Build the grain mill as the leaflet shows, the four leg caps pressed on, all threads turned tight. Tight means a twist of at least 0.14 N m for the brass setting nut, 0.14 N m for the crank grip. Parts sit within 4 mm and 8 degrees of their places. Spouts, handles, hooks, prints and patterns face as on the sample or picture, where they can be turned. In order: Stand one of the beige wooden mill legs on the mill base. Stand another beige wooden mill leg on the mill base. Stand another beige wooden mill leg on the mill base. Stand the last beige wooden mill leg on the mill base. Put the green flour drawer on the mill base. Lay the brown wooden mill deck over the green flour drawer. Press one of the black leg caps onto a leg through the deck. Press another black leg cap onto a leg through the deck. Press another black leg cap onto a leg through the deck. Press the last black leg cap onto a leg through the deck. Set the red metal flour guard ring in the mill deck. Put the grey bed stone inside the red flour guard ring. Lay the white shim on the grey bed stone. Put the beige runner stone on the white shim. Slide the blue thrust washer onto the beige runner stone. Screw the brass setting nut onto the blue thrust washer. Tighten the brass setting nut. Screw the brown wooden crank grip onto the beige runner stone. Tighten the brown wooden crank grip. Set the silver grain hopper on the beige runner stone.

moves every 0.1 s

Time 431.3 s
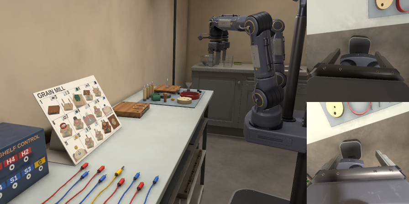C515 R612544671500600500550500587110e690492661 L587544611500600500550500587110e616489538

R501499499 L501499499
R501497499 L501497499
R501491499e500492500 L501491499e500492500
R501483499e500483500 L501484499e500483500
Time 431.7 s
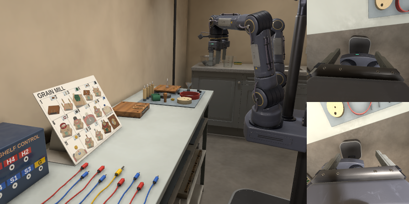C515 R612541671500600500550500587110e690491661 L587541611500600500550500587110e616488539

R501476499e499478500 L501476499e500478500
R501475499e499479500 L501474499e500479501
R500476500e499480500 L500476499e500480501
R500479500e499480501 L500480499e500480501
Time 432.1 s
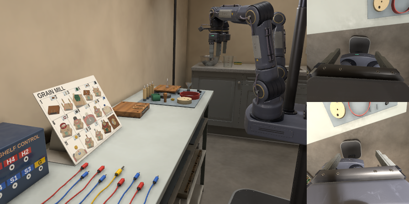C515 R612531671500600500550500587110e690481661 L587531611500600500550500587110e616479539

R501479499e500480501 L501480500e500479500
R501478499e500479500 L501478500e499479500
R501479499e500479500 L501478499e499479500
R501481499e500479500 L501481499e500479500
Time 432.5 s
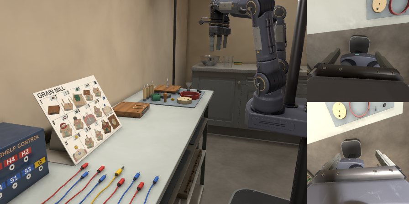C515 R612522671500600500550500587110e690472661 L587522611500600500550500587110e616470539

R501487499e500481500 L501487499e500480500
hold
hold
hold
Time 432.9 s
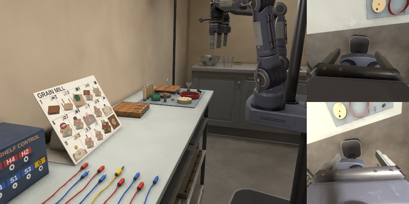C515 R612520671500600500550500587110e690467661 L587520611500600500550500587110e616465539

hold
hold
hold
B500501496
B500502489
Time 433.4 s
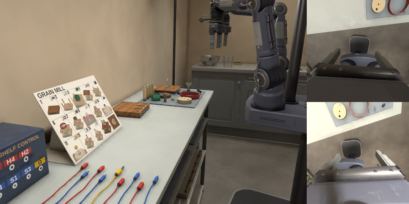C515 R613520671500600500550500586110e690467661 L587520612500600500550500587110e615465539

B501504481
B501505473
B501506466
B501507459
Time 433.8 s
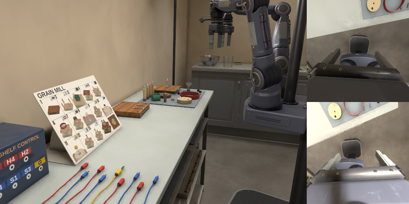C515 R620520675500600500558500582110e695467658 L589520618500600500558500582110e611465542

B502509452
B502510446
B502511441
B502512436
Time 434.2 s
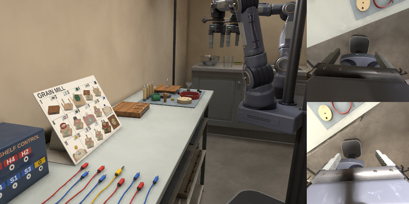C515 R631520679500600500569500573110e704467651 L592520627500600500569500573110e603465549

B503513430
B503514426
B503515423
B503515420
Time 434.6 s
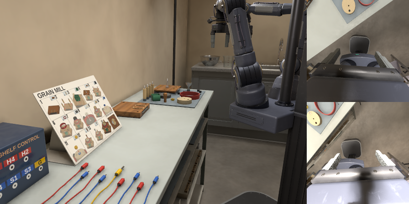C515 R650520682500600500583500556110e715467639 L601520640500600500583500556110e594465562

B504515418
B504515417
B504516414
B503516416
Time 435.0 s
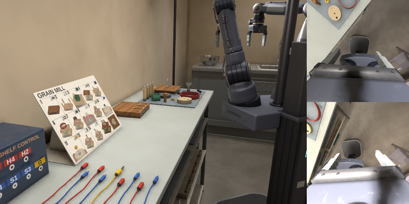C515 R673520680500600500595500530110e723467623 L615520653500600500595500531110e587465578

B503516416
B503516416
B504515419
B504515421
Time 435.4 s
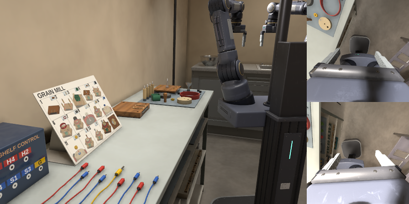C515 R693520673500600500600500506110e727467605 L630519661500600500600500506110e585465595

B503513427
B502513429
B502512432
B502512438
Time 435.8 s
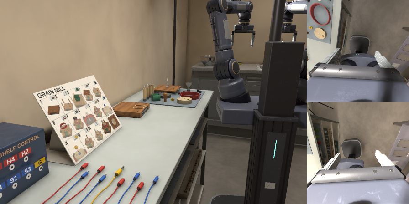C515 R709520663500600500599500485110e728467589 L644519665500600500599500485110e586465610

B502511445
B502509451
B502508457
B502507463
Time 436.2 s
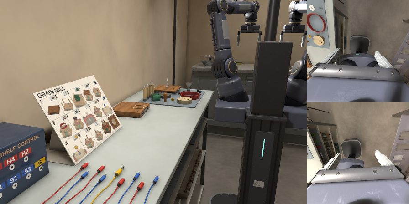C515 R717520655500600500596500471110e726467578 L653520666500600500596500472110e589465620

B501506471
B500504479
B500502486
B500501493
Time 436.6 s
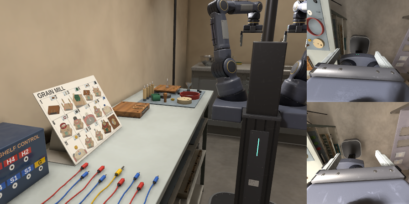C515 R720520651500600500594500466110e724467573 L657519666500600500594500466110e590465625

hold
hold
L492502499500499500460
L484504500500499500460
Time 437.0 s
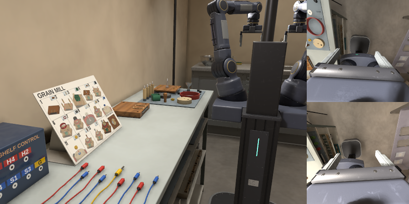C515 R721520651500600500594500466110e724467573 L655520666500600500594500467110e590465625

L471508502500498500460
L459512503500496500500
L450515503500495500460
L447516503500495500460
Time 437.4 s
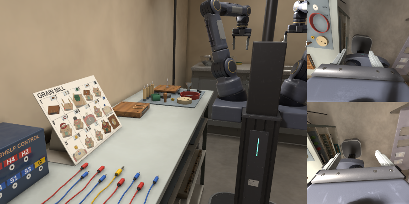C515 R720520651500600500594500466110e724467573 L638526667500600500596500472070e579466619

L446516503500495500468
L446516504500495500500
L446516504500495500500
L447516504501495501500
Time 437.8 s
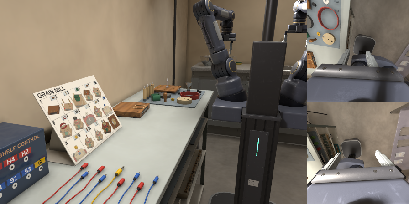C515 R720520651500600500594500466110e724467573 L615533669501600500598499479043e567468609

L446516503500495501500
L446516503500495500500
L448515503500495500500
L448515504501495501500
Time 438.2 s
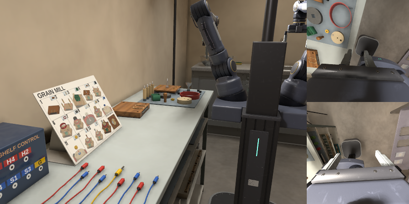C515 R720520651500600500594500466110e724467573 L592540671501600500599499487038e562470600

L448515504500495501500
L447516503500495501500
L448516503501496500500e500500497
L447516504501495500500e503499502
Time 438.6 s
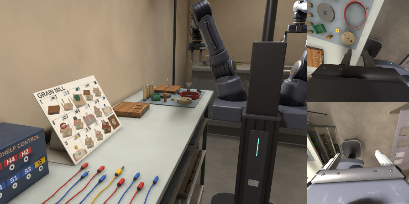C515 R720520651500600500594500466110e724467573 L569548673501600500600499493038e562471597

L448515504500495501500e507496509
L448516504500495501500
L449516504500495501500
L448516504500495501500
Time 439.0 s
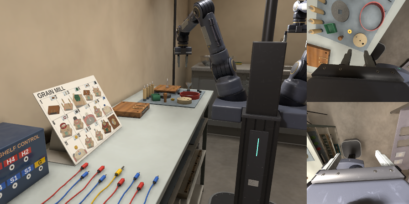C515 R720520651500600500594500466110e724467573 L546555675501600499600499501038e567468603

L447516505501495500500
L446516505501495500500
L447515504500495501500
L447515504500495501500
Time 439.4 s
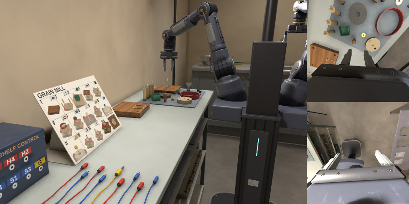C515 R720520651500600500594500466110e724467573 L526561676501600499600499508038e576468627

L447516504501496501500
L448516504501496501500
L448516504501495500500
L449516504500495500500
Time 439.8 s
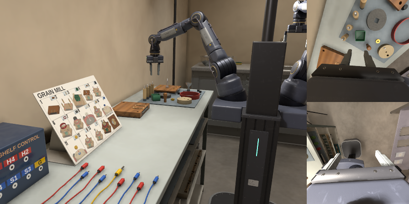C515 R720520651500600500594500466110e724467573 L500569679501600500599499516038e569481648

L454516503500496500500
L462515503501496500500
L477514501
L491513500
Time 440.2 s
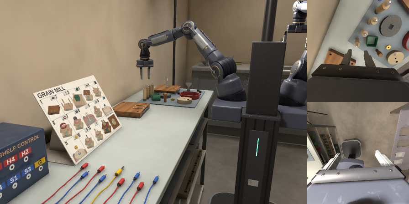C515 R720519651500600500594500466110e724467573 L486576680501600500598499520038e557494655

L499507500
L501502500
hold
hold
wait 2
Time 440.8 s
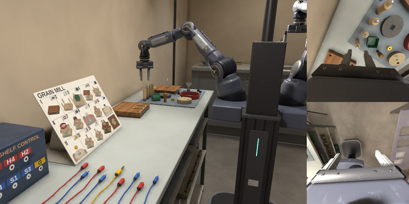C515 R720520651500600500594500466110e724467573 L486578680501600500598499520038e556495655

hold
L501497498
hold
hold
hold
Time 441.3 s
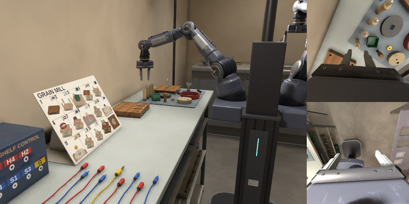C515 R720520651500600500594500466110e724467573 L486577680501600500598499520038e556495655

L500505499
L500512498
L500523498
L500533498
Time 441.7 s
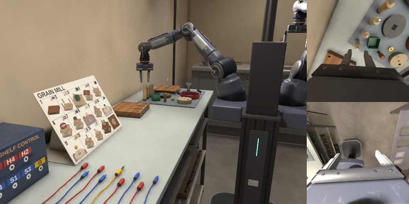C515 R720520651500600500594500466110e724467573 L486583680501600500598499520038e555497656

L500539499e495519512
L501540499
L501536499
L500531498
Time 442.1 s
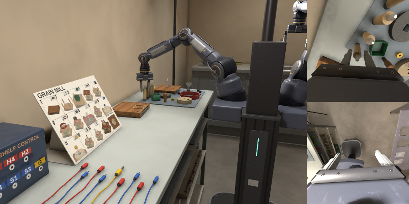C515 R720520651500600500594500466110e724467573 L486600680501600500598499520038e552505661

L500522498500500501500
L501513499
L501506499
hold
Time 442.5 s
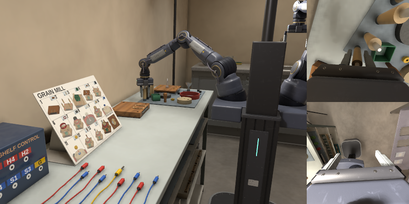C515 R720520651500600500594500466110e724467573 L486607680500600500598500520038e551509662

hold
L501498499500500500473
hold
hold
hold
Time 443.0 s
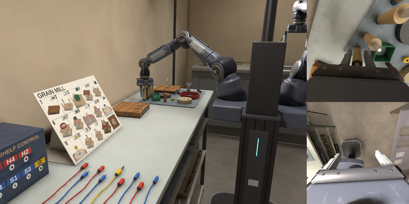C515 R720520651500600500594500466110e724467573 L486607680500600500598500520031e551509662

hold
hold
L501499499
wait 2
L501492499
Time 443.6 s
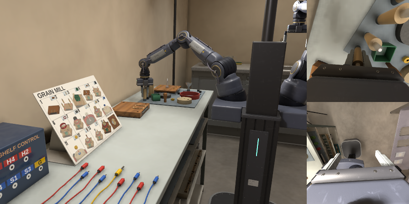C515 R720520651500600500594500466110e724467573 L486607680500600500598500520023e551509662

L501484499
L501476499
L500471498
L496466493
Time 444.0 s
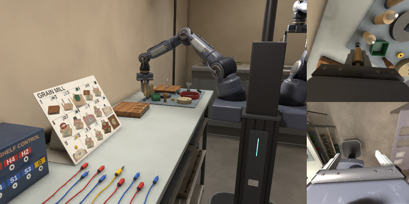C515 R720520651500600500594500466110e724467573 L486598680500600500598500520023e553504660

L492466485500498500500
L484476470500495500500
L477488459500492500500
L473497454500491500500e482507488
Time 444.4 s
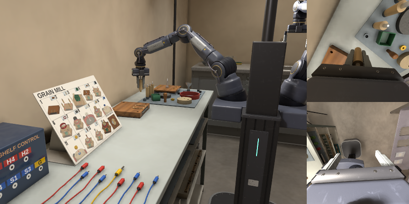C515 R720520651500600500594500466110e724467573 L478588666500600500596500528023e550500654

L472501451500491500500e479511488
L472502451500491500500
L471501450500490500500
L472501450500490500500
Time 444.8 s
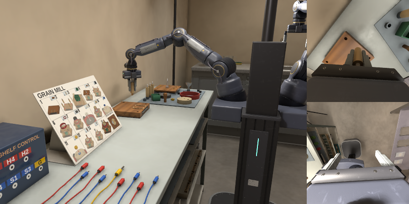C515 R720520651500600500594500466110e724467573 L465589645501600500591499542023e540505648

L472502450500490501500
L472502451500491501500
L472501451500491501500
L471501450500490500500
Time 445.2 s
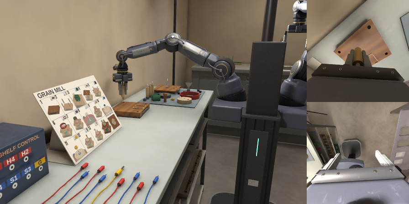C515 R720520651500600500594500466110e724467573 L453590624500600500584500554023e530512637

L472502451500490500500
L476503458501491501500
L480504464500493501500
L488508479500496500500
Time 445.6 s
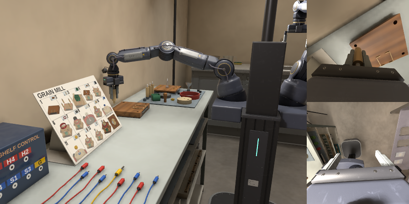C515 R720519651500600500594500466110e724467573 L443592607500600500577500564023e520523622

L495511490
L499507497
hold
hold
L501499500
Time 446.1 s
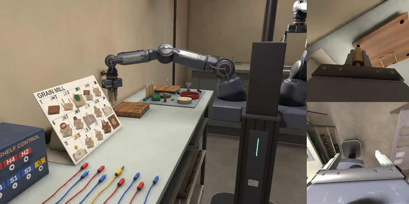C515 R720519651500600500594500466110e724467573 L442595606500600500577500564023e518527619

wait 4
L501499500
hold
hold
hold
L502504499
L502508499
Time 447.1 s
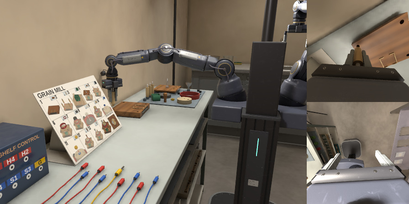C515 R720519651500600500594500466110e724467573 L442595606500600500577500564023e519527619

L502511499
L501511499e500507503
L501509499e499507503
L501507499
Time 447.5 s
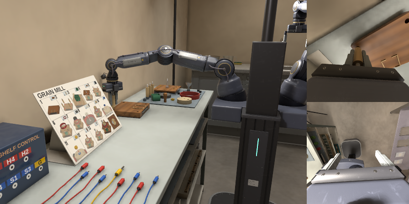C515 R720519651500600500594500466110e724467573 L442601606500600500576500564023e518529620

L501508500
L501509500
L501513500
L501515499
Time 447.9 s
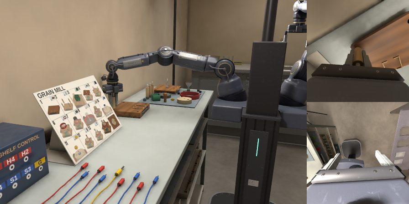C515 R720520651500600500594500466110e724467573 L442603606500600500577500564023e518531620

L501513499
hold
hold
hold
L501511500
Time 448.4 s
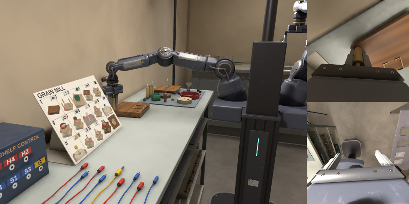C515 R720520651500600500594500466110e724467573 L442604606500600500577500564023e518532620

L501514500
hold
hold
hold
L501506499
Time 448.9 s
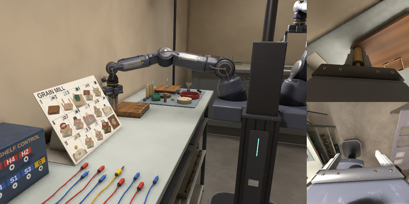C515 R721520651500600500594500466110e724467573 L442605606500600500577500564023e518532620

L501501499501500500513
L501500499
L501500499500500500500
hold
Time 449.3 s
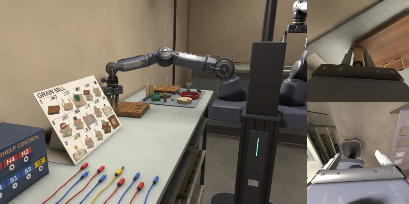C515 R720519651500600500594500466110e724467573 L442606606500600500577500564036e518532620

hold
hold
L501499500
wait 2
L501492499
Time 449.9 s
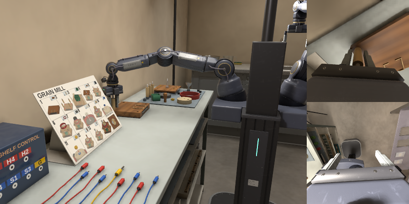C515 R720519651500600500594500466110e724467573 L442605606500600500577500564036e518531620

L501484499
L501473499
L501465500
L502460501
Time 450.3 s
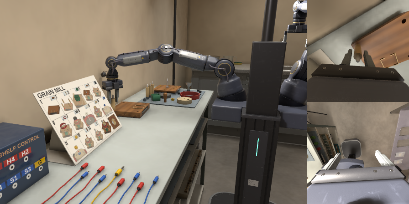C515 R720519651500600500594500466110e724467573 L442597606500600500577500564036e519526620

L504461504500500500503
L509467514
L515476525500501500500
L521486537e518478534
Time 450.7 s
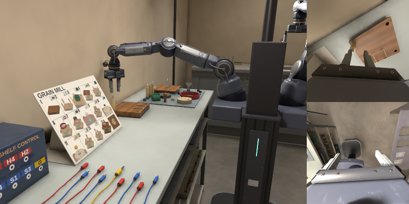C515 R720519651500600500594500466110e724467573 L446581612500600500577500564036e523516625

L525494543500502500503
L527498547
L527499546500502500500
L528499547
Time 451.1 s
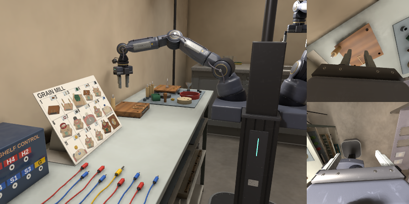C515 R720519651500600500594500466110e724467573 L455580629500600500578500562039e534507639

L527499546500502499500
L527499547
L527499546500502500500
L527499546e522493521
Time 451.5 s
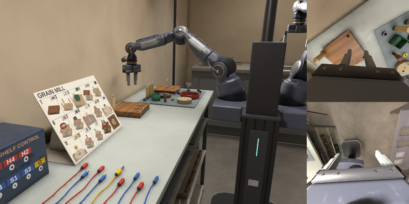C515 R720519651500600500594500466110e724467573 L468580652500600500580500560039e544501648

L527499547500502500500
L527499547
L527499546500502500500
L527499547
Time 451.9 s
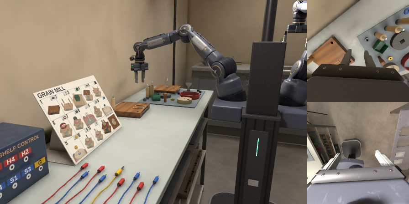C515 R720520651500600500594500466110e724467573 L479580673500600500582501558039e553499656

L526499545501502499500
L523500539
L518502530500501500500
L512507518
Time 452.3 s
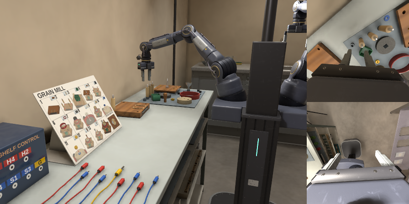C515 R720520651500600500594500466110e724467573 L489581690500600500583500556039e558500661

L506510507
L502506501
hold
hold
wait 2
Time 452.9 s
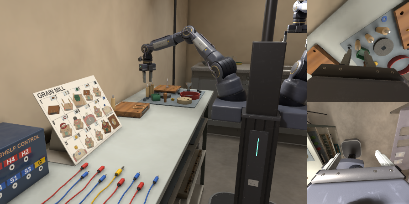C515 R720520651500600500594500466110e724467573 L490583693500600500583500556039e558501662

L500499498
hold
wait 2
L501506499e501505504
L500514499e500509506
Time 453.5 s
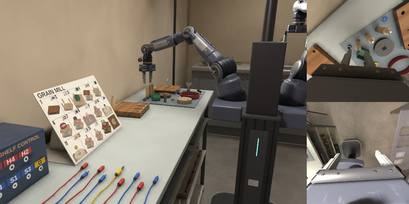C515 R720520651500600500594500466110e724467573 L490586693500600500583500556039e558502663

L500527500
L500536499
L501539498
L501535498
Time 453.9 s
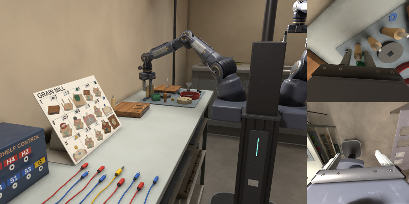C515 R720520651500600500594500466110e724467573 L490599693500600500583500556039e556509666

L501526499
L500515499
L501506499
L501501499
